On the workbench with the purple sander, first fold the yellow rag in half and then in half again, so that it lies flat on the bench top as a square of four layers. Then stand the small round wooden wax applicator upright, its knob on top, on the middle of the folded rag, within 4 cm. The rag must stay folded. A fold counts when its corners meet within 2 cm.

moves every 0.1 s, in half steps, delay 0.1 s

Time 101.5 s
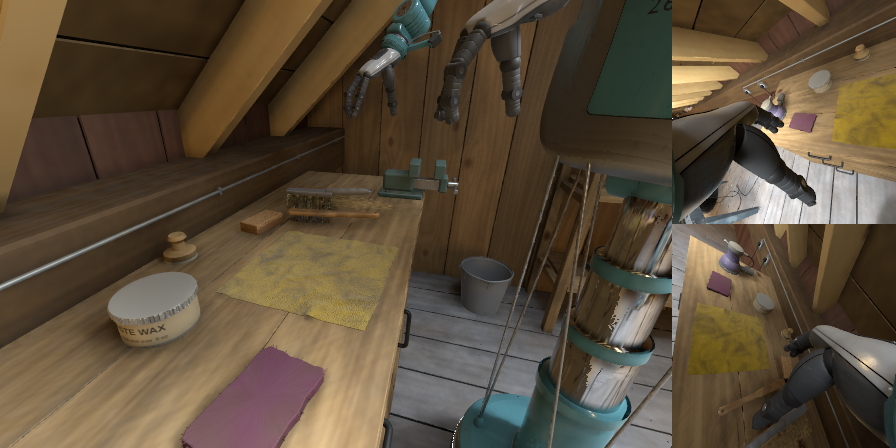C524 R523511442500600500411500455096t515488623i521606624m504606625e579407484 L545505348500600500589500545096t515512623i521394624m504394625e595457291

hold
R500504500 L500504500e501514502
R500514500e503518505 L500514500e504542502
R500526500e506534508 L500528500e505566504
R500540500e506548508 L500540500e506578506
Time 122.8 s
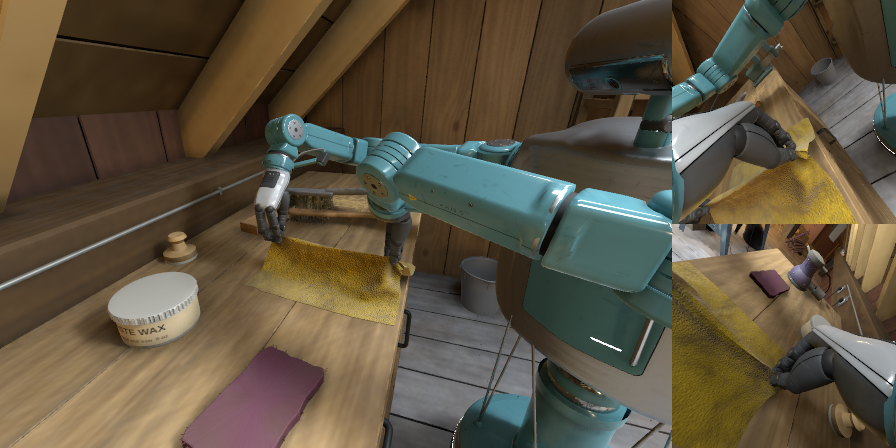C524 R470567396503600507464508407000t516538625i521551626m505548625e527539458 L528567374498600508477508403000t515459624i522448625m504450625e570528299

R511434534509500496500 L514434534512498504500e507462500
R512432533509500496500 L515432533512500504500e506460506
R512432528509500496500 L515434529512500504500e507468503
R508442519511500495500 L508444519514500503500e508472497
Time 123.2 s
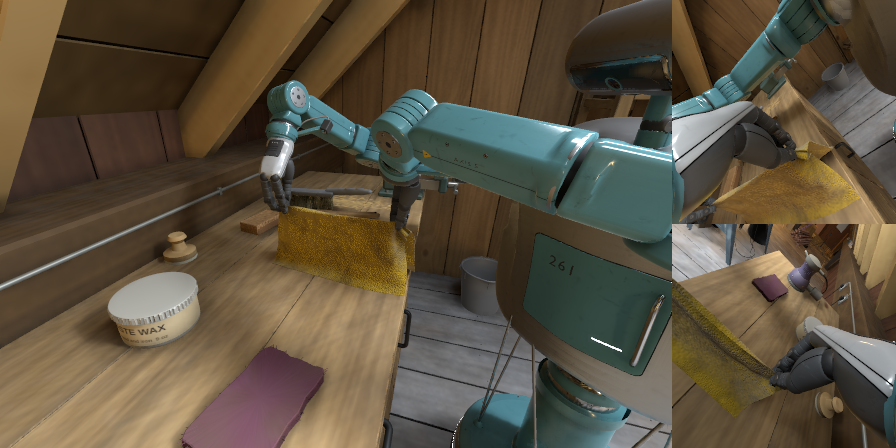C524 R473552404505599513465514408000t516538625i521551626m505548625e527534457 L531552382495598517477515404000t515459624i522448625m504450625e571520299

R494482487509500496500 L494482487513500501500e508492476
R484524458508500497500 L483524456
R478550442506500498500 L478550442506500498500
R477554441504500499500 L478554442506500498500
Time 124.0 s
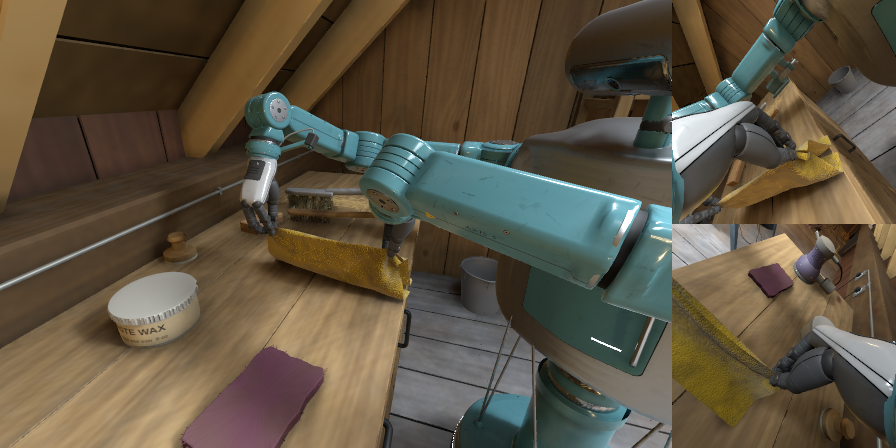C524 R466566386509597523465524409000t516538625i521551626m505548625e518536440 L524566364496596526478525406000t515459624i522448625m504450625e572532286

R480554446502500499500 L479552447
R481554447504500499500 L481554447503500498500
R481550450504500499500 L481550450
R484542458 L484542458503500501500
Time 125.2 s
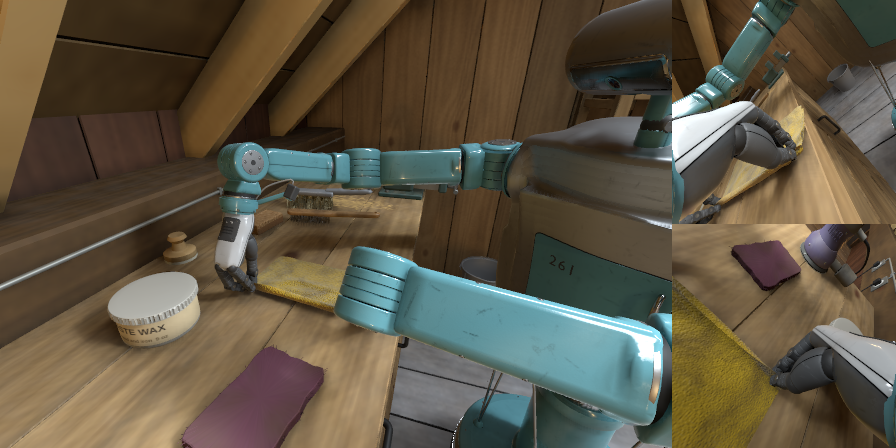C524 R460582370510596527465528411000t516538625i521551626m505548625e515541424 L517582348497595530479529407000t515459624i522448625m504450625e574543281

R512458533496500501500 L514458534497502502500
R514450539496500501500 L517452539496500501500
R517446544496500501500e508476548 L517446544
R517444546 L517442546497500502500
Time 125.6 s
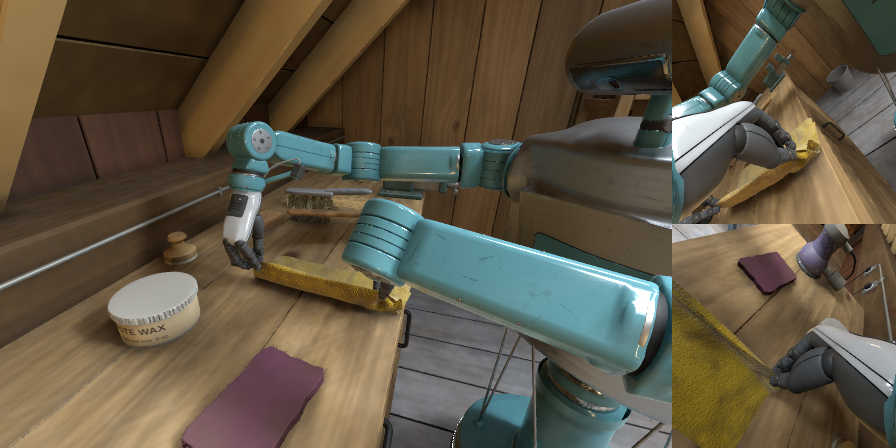C524 R463572378509597523465525410000t516538625i521551626m505548625e516538433 L521572356496596528478526406000t515459624i522448625m504450625e573537283

R518440548496500501500 L518440548497500502500e497454517
R518442548496500501500 L517442546497500502500
R517440546497500502500 L519440545496500501500
R517438544496500501500 L519438545496500501500
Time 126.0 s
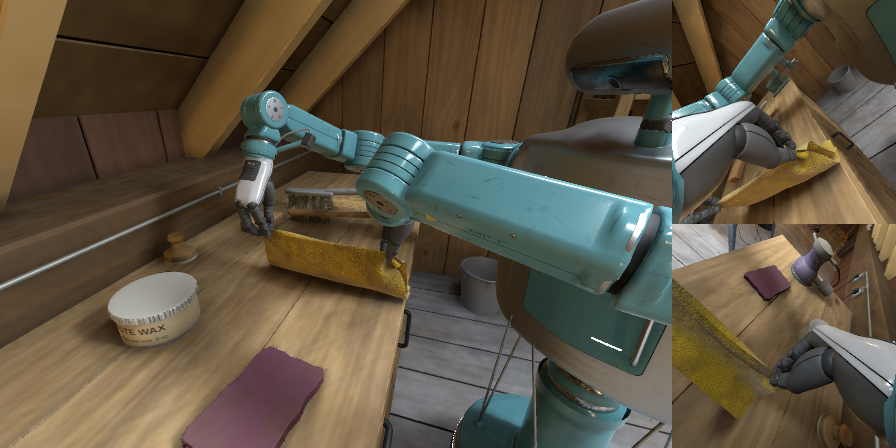C524 R466559388507598521465522409000t516538625i521551626m505548625e519534442 L524559366495597524478523405000t515459624i522448625m504450625e572528288

R516436542496500501500 L516436542497500502500
R516440542496500501500 L515440543497500502500
R519450550 L519450550497500502500e502458535
R521466560498500501500 L523466559e501464538
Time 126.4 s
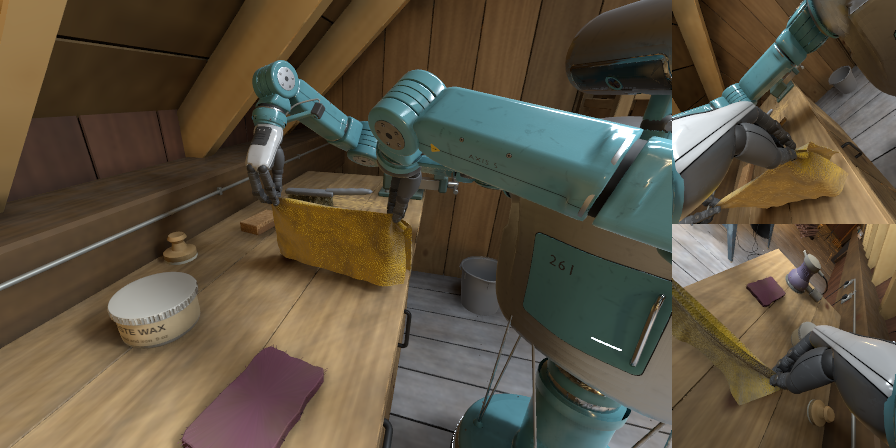C524 R470546397507598517465519408000t516538625i521551626m505548625e522530448 L528546375494597522477520405000t515459624i522448625m504450625e572519295

R523482562 L521484560
R521494556 L521494556500500500500
R517502544 L517500544
R511502531 L512500533
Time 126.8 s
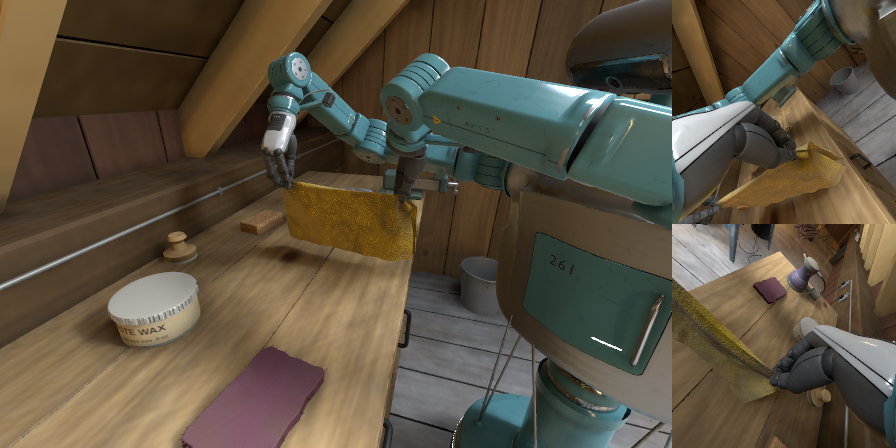C524 R475544409506598517465518408000t516538625i521551626m505548625e527531457 L533544387494598521478519404000t515459624i522448625m504450625e572516302

R507500517 L507500517
hold
hold
hold
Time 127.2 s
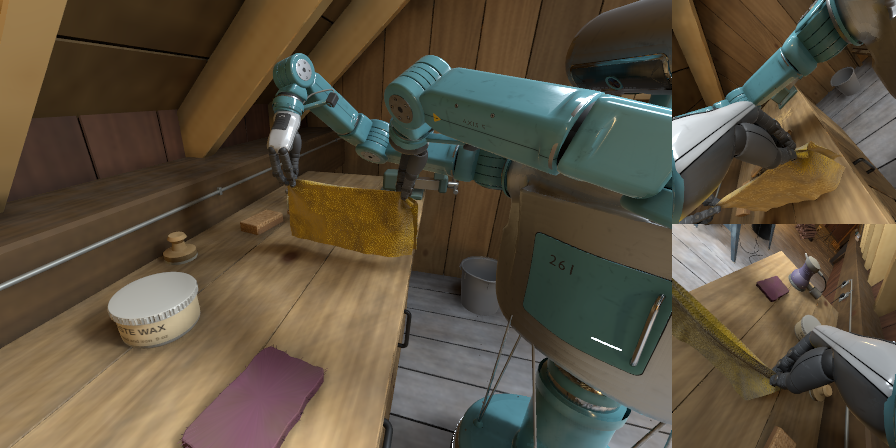C524 R476544411506598517465518408000t516538625i521551626m505548625e528531458 L533544389493598521477519404000t515459624i522448625m504450625e572516303

hold
hold
hold
hold
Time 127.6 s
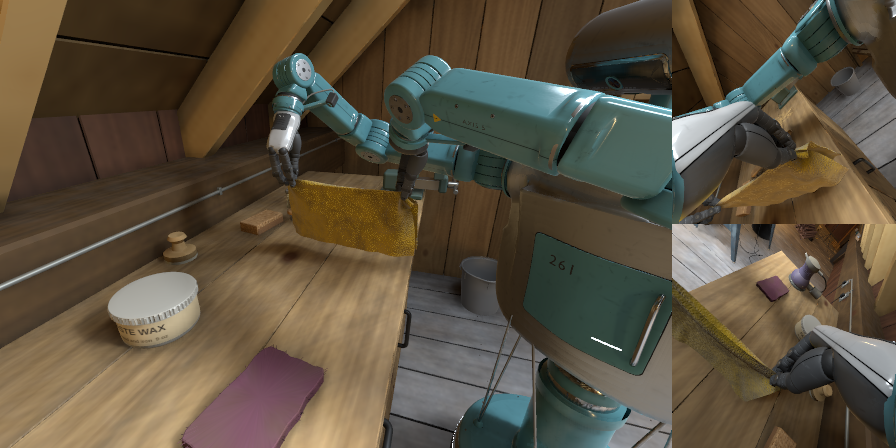C524 R476544411506598517465518408000t516538625i521551626m505548625e528531458 L533544389493598521477519404000t515459624i522448625m504450625e572516303

hold
hold
hold
hold
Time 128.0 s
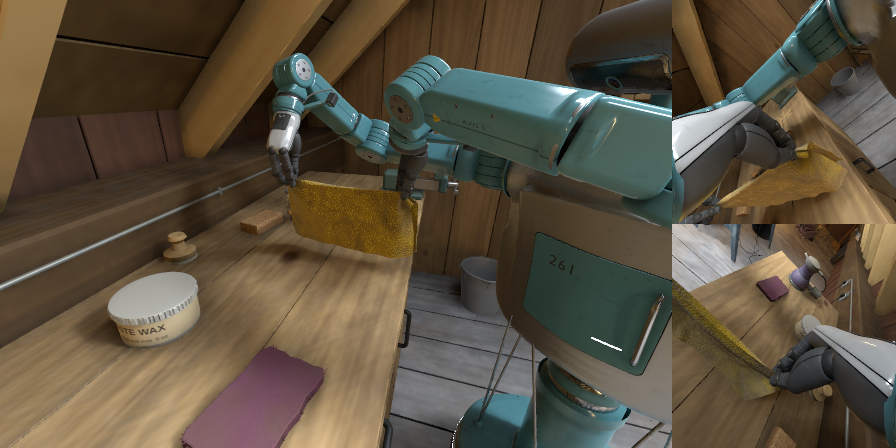C524 R476544411506598517465518408000t516538625i521551626m505548625e528531458 L533544389493598521477519404000t515459624i522448625m504450625e572516303

hold
hold
hold
hold
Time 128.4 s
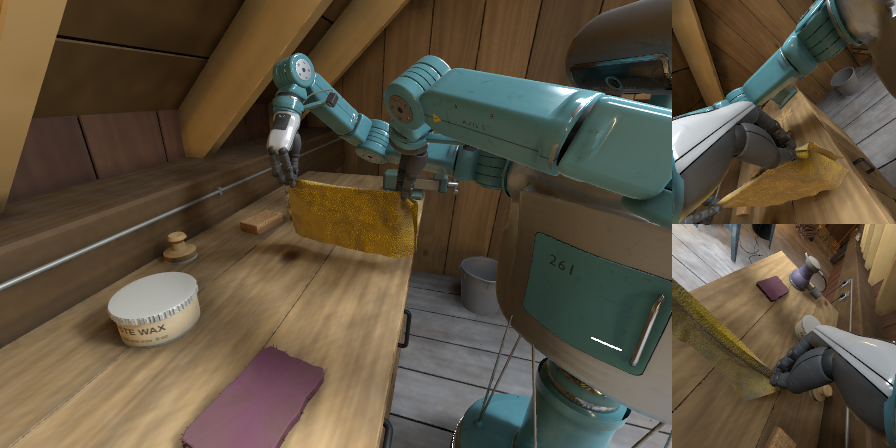C524 R476544411506598517465518408000t516538625i521551626m505548625e528531458 L533544389493598521477519404000t515459624i522448625m504450625e572516303

hold
R500502500 L500502500
R496516498 L498516497
R494532494 L496532493
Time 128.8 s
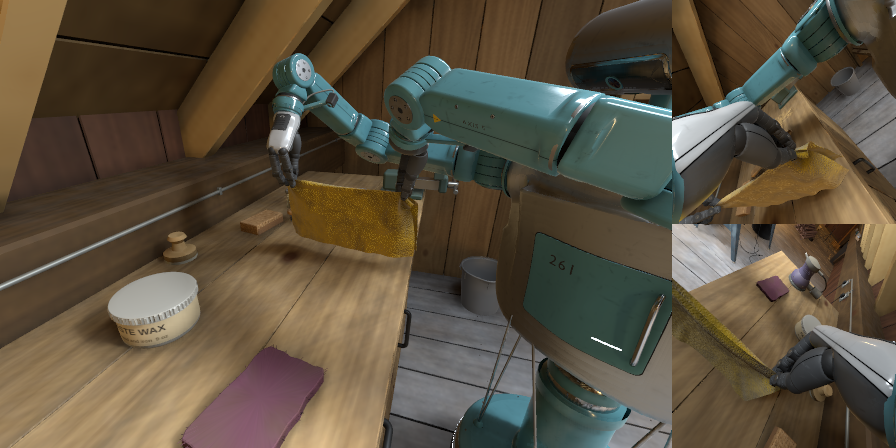C524 R475545411506598517465518408000t516538625i521551626m505548625e528531458 L533545389493598521478519404000t515459624i522448625m504450625e572517303

R492542491502500499500 L492542491502500499500
R492546488 L491546487e496524483
R488542479502500499500 L488540479502500499500
R484532470502500499500e489502483 L486532468503500498500
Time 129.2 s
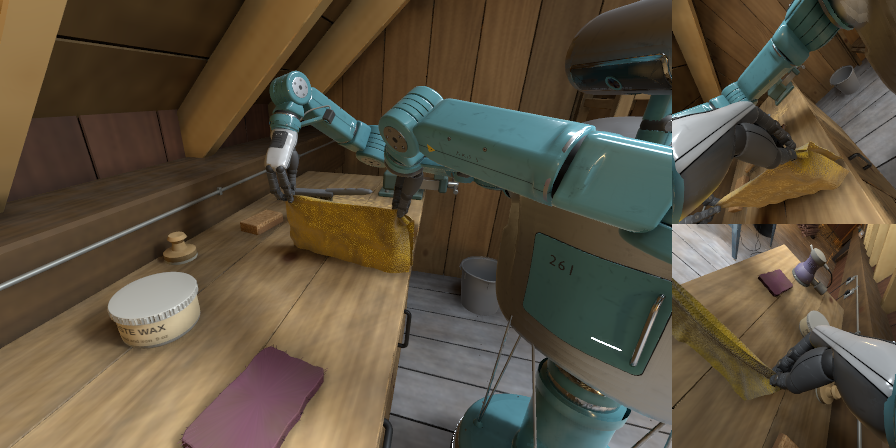C524 R473554408507598518465519408000t516538625i521551626m505548625e527535458 L531554386494597522478520405000t515459624i522448625m504450625e571522300

R482522459504500499500 L483522461
R483512454 L483514454503500501500
R483510454503500501500 L482510452503500501500
R483510454 L482510452503500498500
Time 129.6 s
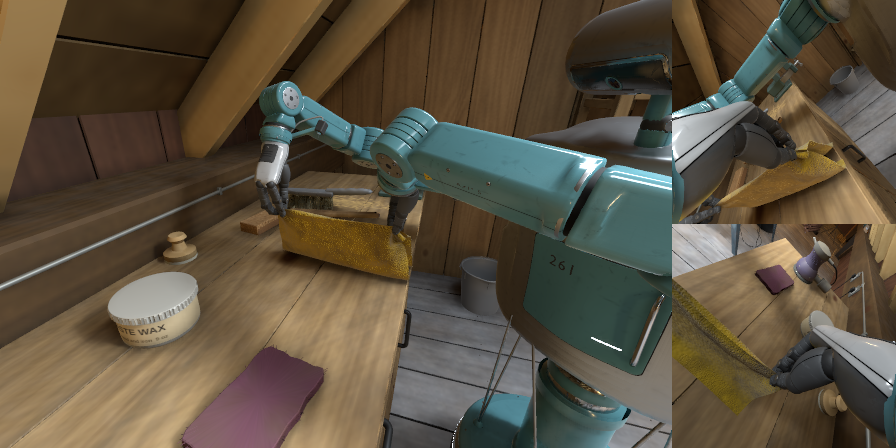C524 R470558399508598521465522409000t516538625i521551626m505548625e523534451 L528558377494597525478523405000t515459624i522448625m504450625e571526293

R482510452502500499500 L482510452
R483508454503500498500 L481508455502500499500
R485508460 L485508460502500499500
R488506467503500501500 L488508467502500499500e504504485
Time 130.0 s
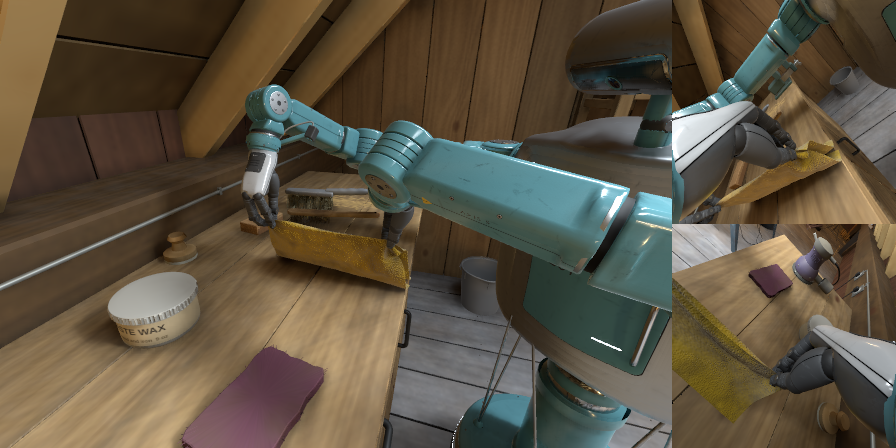C524 R466560389509597522465524409000t516538625i521551626m505548625e519534442 L524560367496596526478525406000t515459624i522448625m504450625e572530289

R492504481 L492504481
hold
L501498502500500500500
hold
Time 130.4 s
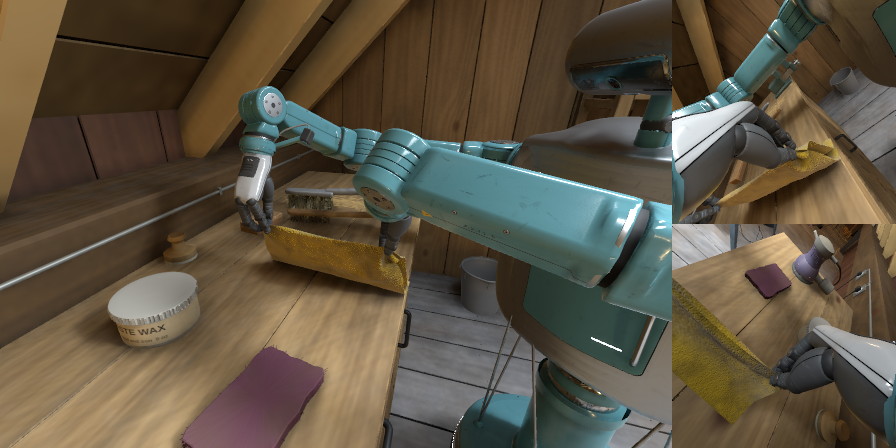C524 R465560387508597523465525410000t516538625i521551626m505548625e518534439 L523561365496596527478525406000t515459624i522448625m504450625e572530288

L500500500
R500500500
hold
R499500498502500499500 L499500498506500498500
R499500498503500498500 L499500496517500493500
R499500496506500498500 L497500492527500489500
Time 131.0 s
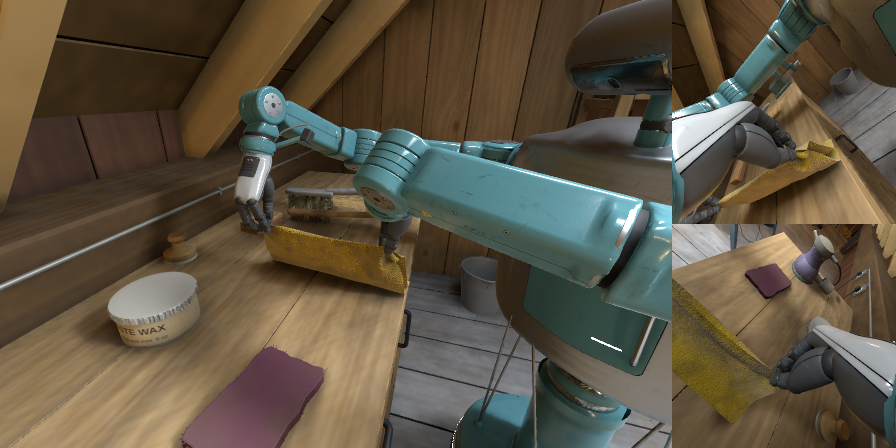C524 R465561387509597524465526410000t516538625i521551626m505548625e518534438 L523560365497595530478529407000t515459624i522448625m504450625e572532287

R498498494508500497500 L496502491531500489500
R498498494508500497500 L497502492531500489500
R498498497508500497500 L497502492531500489500
R498498497506500498500 L498502494531500489500
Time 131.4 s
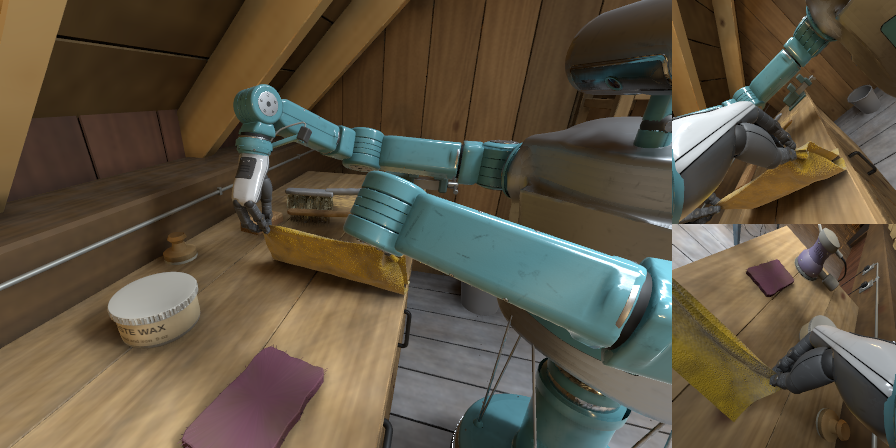C524 R465560386511595529466531411000t516538625i521551626m505548625e517532435 L523560364505586550482550416000t515459624i522448625m504450625e573542285

R498500497506500498500 L497502492527500489500
R499500496 L498502494519500492500
R499500498502500499500
hold
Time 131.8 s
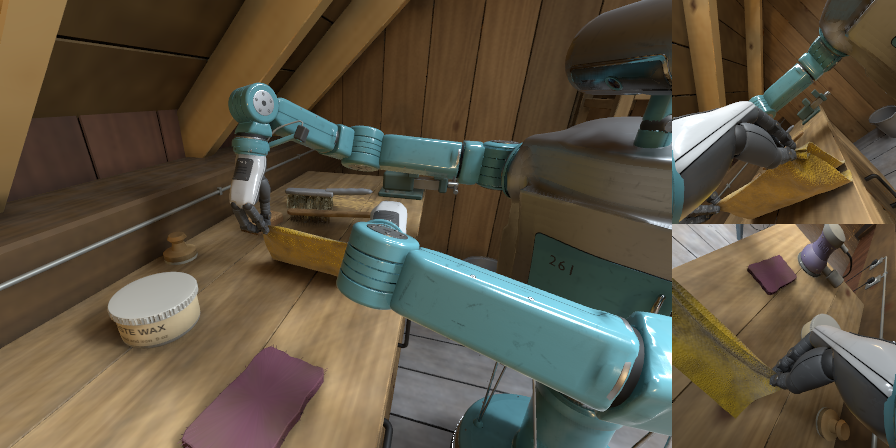C524 R465560385512594532466534412000t516538625i521551626m505548625e516531432 L522560363510576564486565425000t515459624i522448625m504450625e573549285

hold
hold
hold
L496498491503500498500
L492498481508500497500
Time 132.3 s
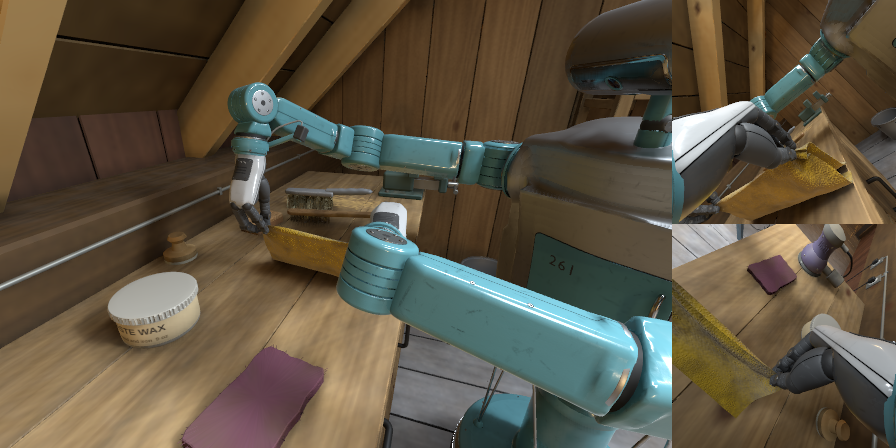C524 R465560386512594532466535412000t516538625i521551626m505548625e516531432 L522560363510575565486566426000t515459624i522448625m504450625e573549285

L490500478509500496500
L491500480508500497500
L495500489
L499500496502500499500
